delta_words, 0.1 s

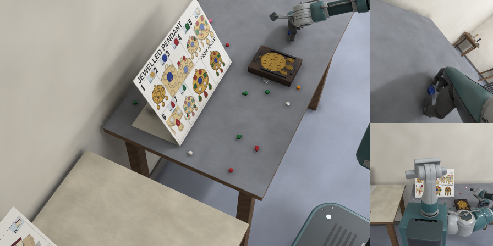R 371 1470 1468, 1 100 0, 6 0 100, 21, tips 17 22 106, 17 72 108, 6 44 74, -10 40 66, -21 39 60. Base. Camera 1471, -3 81 58, 100 3 0

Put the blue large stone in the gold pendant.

R down 6 open 1t500500500i500500500m501500500r500500499l501500500 B500500500
